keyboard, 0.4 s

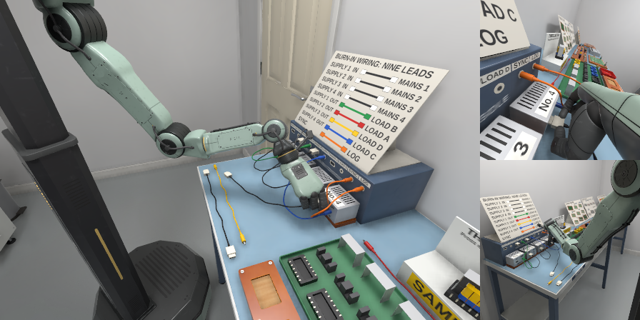R 216 510 540, 30 95 7, 26 -1 -97, 8, tips 20 37 129, 24 73 132, 8 55 76, -14 52 67. Base. Camera 547, -2 53 85, 100 4 0

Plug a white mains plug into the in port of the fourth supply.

> d10 f2 w7 e5 x8 B 0 0 -0.1
